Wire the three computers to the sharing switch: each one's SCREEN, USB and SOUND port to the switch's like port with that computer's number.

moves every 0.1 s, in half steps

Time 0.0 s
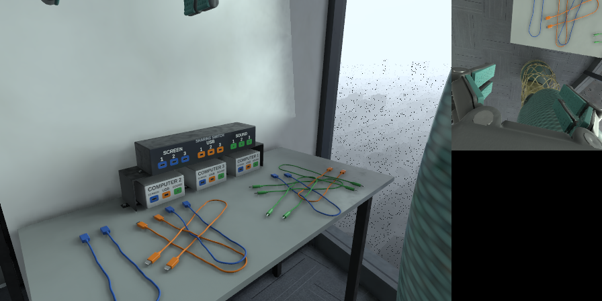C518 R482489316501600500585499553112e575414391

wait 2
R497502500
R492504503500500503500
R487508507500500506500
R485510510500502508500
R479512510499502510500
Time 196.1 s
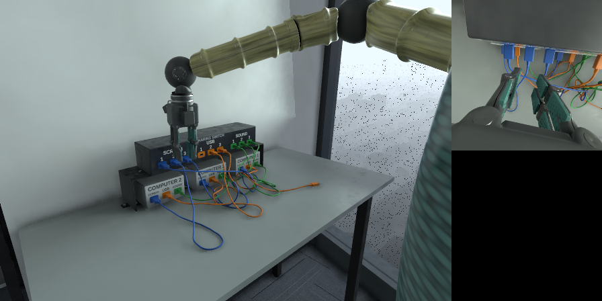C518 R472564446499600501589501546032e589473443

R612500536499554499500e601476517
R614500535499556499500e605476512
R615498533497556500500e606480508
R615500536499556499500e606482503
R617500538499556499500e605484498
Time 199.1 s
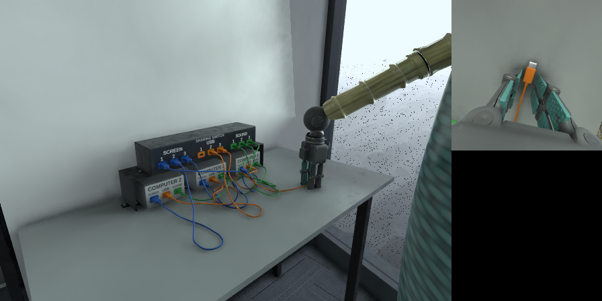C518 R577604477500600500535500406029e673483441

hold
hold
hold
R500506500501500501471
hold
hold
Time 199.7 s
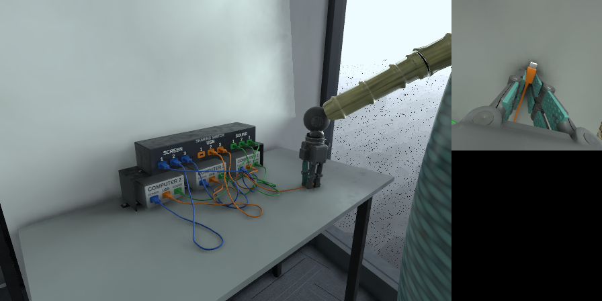C518 R577604477501600500534500406015e672483441

hold
R500494503
R499472501501498501500e515498493
R494442494501488501500e521486487
R484414485500474500500e518472484
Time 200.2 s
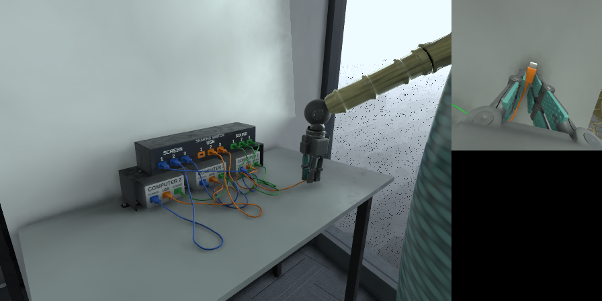C518 R576595476499600501541501409015e675481440

R470398476500460500500e505464486
R460394472500448497500e497462489
R449404470500440497500e482464496
R439422468499438499500e465466502
R425442469499438499500e448470511
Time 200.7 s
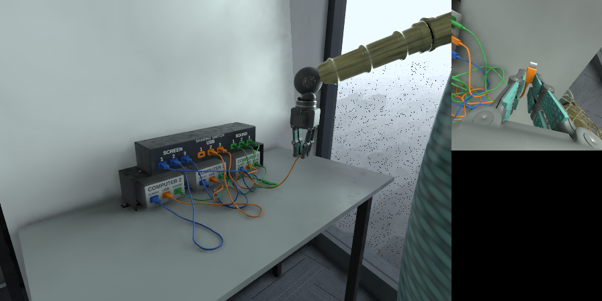C518 R563570469500600500581500442015e673471438

R413458469500440500500e434478517
R408472469500440500500e427482518
R406478468500440500500e421486518
R408478469501440501500e424488515
R408478469501440501500e422492514
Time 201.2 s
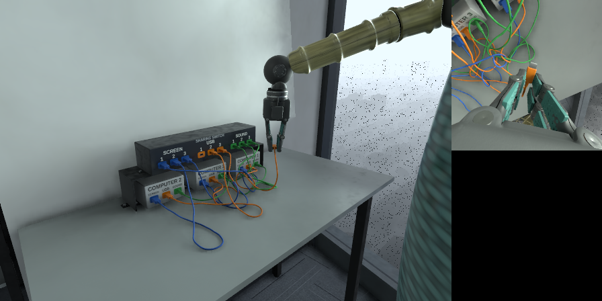C518 R538563461500600500600500496015e652466442

R406484473501442501500e420498514
R403492479500446500500e414502514
R404504487500450500500e411510514
R404514496501454501500e413518513
R411522503501462501500e417524511
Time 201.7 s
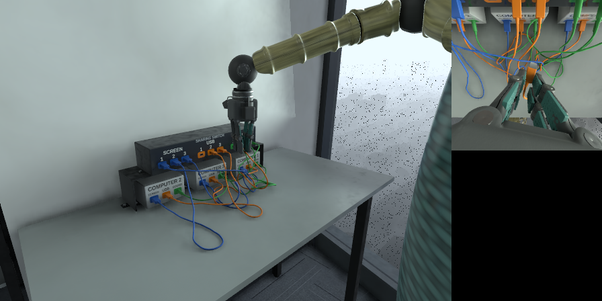C518 R511563457500600500590500543015e627468446

R418528507501468501500e422526508
R422530511501472501500e425528505
R425530514501474501500e429530504
R437526517501478501500e439528502
R454518522501488501500e455522501
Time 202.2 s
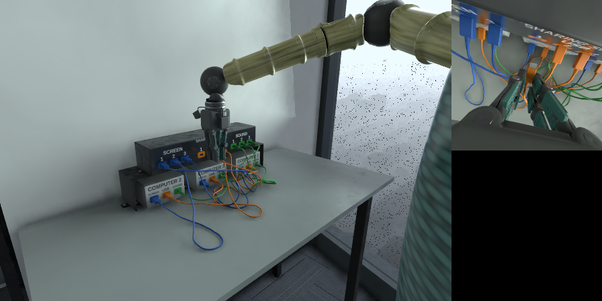C518 R491571461500600500577500564015e606476448

R472510520501496501500
R489502511
hold
hold
hold
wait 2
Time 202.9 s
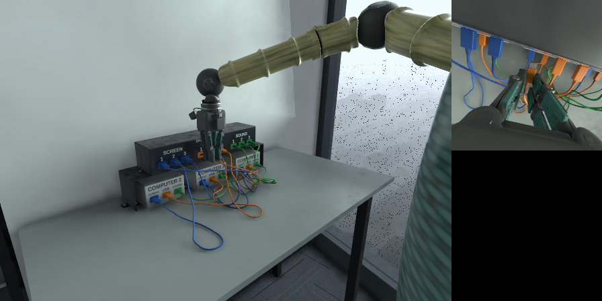C518 R489572463500600500576500565015e603477448

hold
hold
R492502509
R485502519
R483502517
R487500513
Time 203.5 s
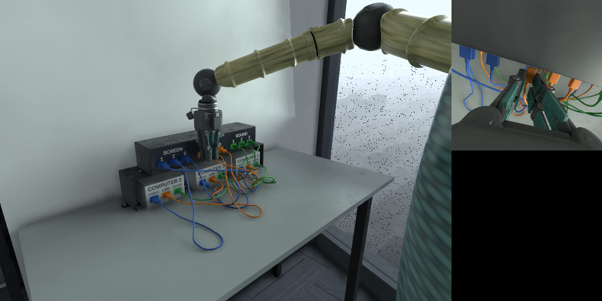C518 R486572467500600500576500565015e600478448

R490498510
R492498509
R494500506
hold
hold
R489498514e496510501
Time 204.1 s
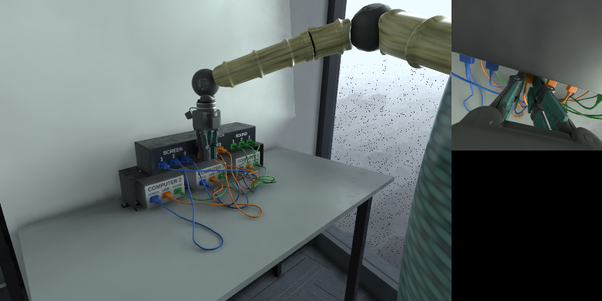C518 R485572468500600500576500565015e598479447

R481498523
R483498520501500501500
R488500516
R493500510
R497500506
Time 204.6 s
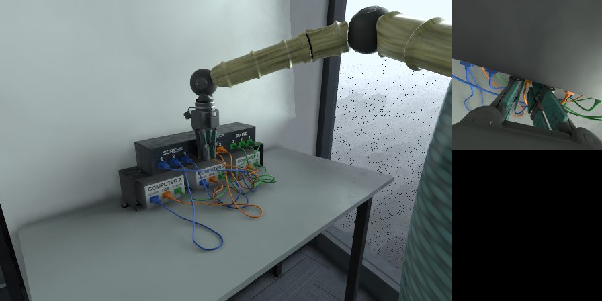C518 R484572469501600499576500565015e597480448

R499498504
hold
hold
R499498501501500501517
R500496500
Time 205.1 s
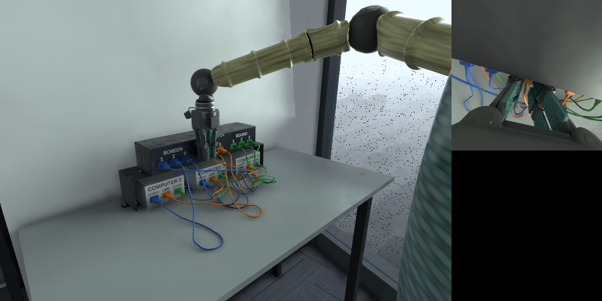C518 R484572469500600500576500565025e597480448

R506480491
R514462483503500503500
R531452468504500504500e547466498
R546454453507500507500e568462499
R563464441510500510500e585456496
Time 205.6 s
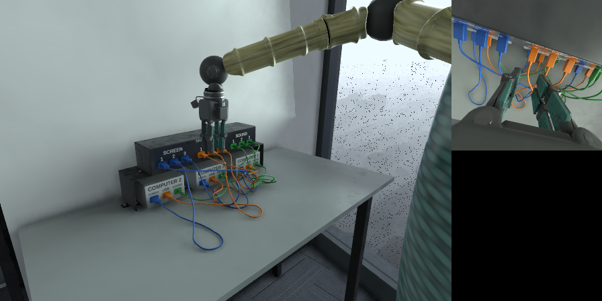C518 R492562461496600505576500565032e607472447

R572472431513500513500e595454491
R575474425516500512500e596458487
R574474427514500511500e592462486
R572478431511500511500e586468483
R567480437511500511500e578474483
